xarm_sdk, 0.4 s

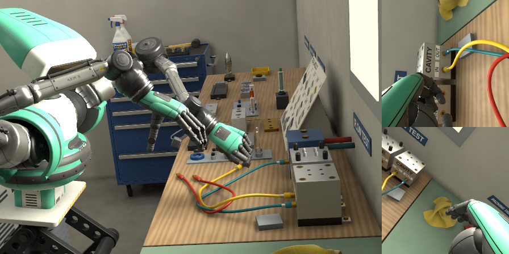R 437 -263 1143, 0 0 -100, 100 0 0, 96, tips 15 -12 123, 21 106 124, 4 106 125, -13 107 122, -28 104 102. L 567 74 960, 40 37 -84, -68 73 0, 8, tips 18 -30 106, 18 -64 108, 7 -44 74, -10 -40 66, -21 -39 59. Base. Camera 646 -1456 1537, -14 95 -28, 99 11 -10
right.set_servo_cartesian([436.9, -262.5, 1142.7, -179.9, 0.0, 90.0])
right.set_gripper_position(850)
right.move_thumb(14.9, -12.0, 123.1)
right.move_index(21.1, 105.6, 124.2)
right.move_middle(4.0, 106.3, 125.3)
right.move_ring(-12.5, 106.7, 121.6)
right.move_little(-28.2, 104.4, 102.2)
left.set_servo_cartesian([566.5, 74.4, 959.8, 180.0, 32.7, -137.3])
left.set_gripper_position(74)
left.move_thumb(17.6, -30.5, 106.5)
left.move_index(17.7, -63.8, 107.6)
left.move_middle(6.5, -43.9, 73.7)
left.move_ring(-10.1, -40.0, 66.1)
left.move_little(-21.4, -38.7, 59.2)
base.move(0.0, 0.0, 0.0)

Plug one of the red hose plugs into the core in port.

right.set_servo_cartesian([437.1, -262.8, 1142.6, -180.0, 0.0, 90.0])
left.set_servo_cartesian([508.6, 135.6, 957.0, 179.5, 34.1, -107.5])
left.set_gripper_position(73)
left.move_thumb(17.5, -30.5, 106.5)
left.move_index(17.7, -63.6, 107.5)
left.move_middle(6.5, -43.9, 73.4)
left.move_ring(-10.2, -40.2, 65.4)
left.move_little(-21.1, -38.7, 59.2)
base.move(0.0, -0.1, 0.0)
